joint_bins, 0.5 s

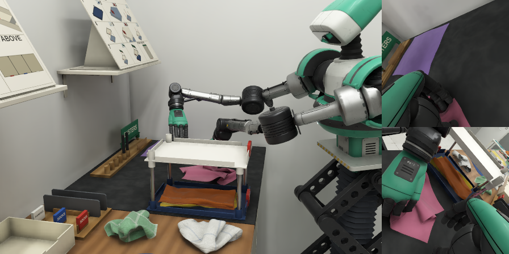R joints 61 32 -25 51 76 -104 -92, 561 -300 107, 0 -1 -100, -12 99 -1, 41, tips 15 19 125, 21 75 126, 4 75 125, -12 76 122, -28 78 109. L joints 74 -13 -96 60 64 -41 13, 425 -283 16, 0 -2 -100, -39 92 -2, 26, tips 15 -17 124, 21 -60 127, 4 -54 126, -13 -54 122, -28 -55 110. Torso joints 270. Base. Camera 604 1191 556, -5 -97 -25, -100 5 0

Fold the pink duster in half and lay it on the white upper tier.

128 128 128 127 128 128 127 110 128 128 128 128 128 128 128 128 128 128 128 128 128 128 128 128 127 128 127 129 128 127 0 129 111 125 127 137 124 128 133 126 128 132 128 128 131 128 128 128 128 128
